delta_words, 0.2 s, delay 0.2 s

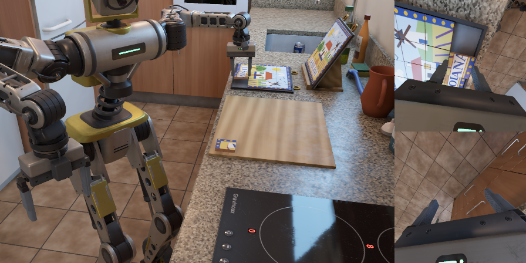R -275 512 654, 0 100 0, 72 0 69, 110. L 185 545 1540, 6 100 -1, -98 6 16, 55. Base. Camera 584, 1 47 88, 100 -1 0

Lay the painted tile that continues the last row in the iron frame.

R right 0 L right 1 down 8 near 1 tipaway 0 close 6
